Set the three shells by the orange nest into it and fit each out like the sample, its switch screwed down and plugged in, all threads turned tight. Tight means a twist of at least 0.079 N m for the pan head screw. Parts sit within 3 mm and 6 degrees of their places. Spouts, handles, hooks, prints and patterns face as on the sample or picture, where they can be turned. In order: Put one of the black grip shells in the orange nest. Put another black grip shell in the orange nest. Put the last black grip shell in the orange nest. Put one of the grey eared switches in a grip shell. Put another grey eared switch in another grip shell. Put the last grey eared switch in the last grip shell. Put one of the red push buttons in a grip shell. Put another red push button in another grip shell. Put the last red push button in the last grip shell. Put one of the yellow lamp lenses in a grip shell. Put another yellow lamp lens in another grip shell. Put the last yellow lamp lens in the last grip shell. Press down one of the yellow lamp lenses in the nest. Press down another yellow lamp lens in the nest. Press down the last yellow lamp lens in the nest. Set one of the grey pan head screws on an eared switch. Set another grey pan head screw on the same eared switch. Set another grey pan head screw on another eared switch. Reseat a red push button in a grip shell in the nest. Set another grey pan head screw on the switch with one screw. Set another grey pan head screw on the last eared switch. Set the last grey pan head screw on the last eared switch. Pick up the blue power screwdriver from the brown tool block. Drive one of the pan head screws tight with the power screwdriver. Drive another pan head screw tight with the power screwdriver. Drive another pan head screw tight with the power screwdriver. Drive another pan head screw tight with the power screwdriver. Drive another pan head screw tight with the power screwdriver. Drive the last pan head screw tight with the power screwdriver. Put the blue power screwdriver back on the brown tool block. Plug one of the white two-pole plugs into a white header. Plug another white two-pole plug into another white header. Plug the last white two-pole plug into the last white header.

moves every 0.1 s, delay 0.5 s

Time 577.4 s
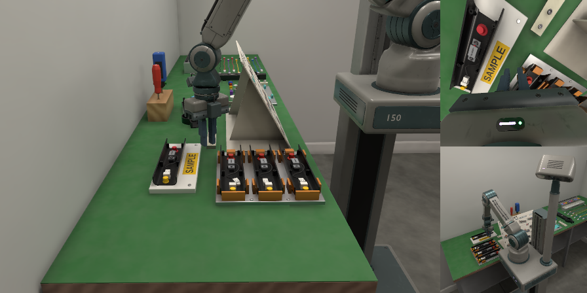C524 R490596474500600500585500553016e541467466

R503501527501518500500
R503504524501516500500
R502507519500513500500
R501510511500508500500
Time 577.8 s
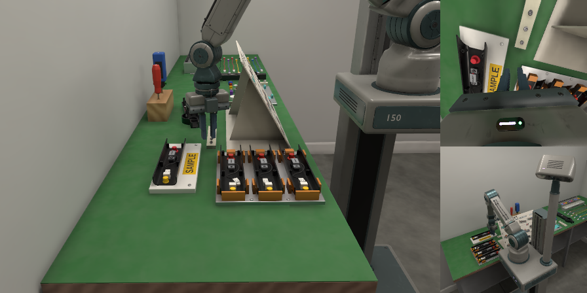C524 R491596485500600500596500528016e540467470

R501512504
R500508499
R500503499
R500500500
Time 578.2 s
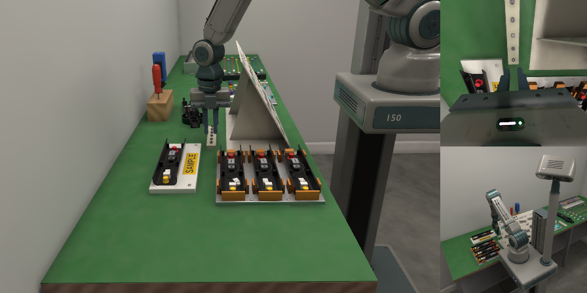C524 R492597496500600500600500503016e540468473

hold
R500501500
R500506499
R499512499500500501500
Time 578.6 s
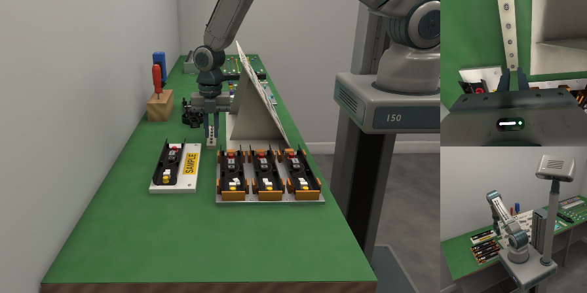C524 R492601497500600500600500498016e538471475

R499514499
R500512499
R500507499
hold
hold
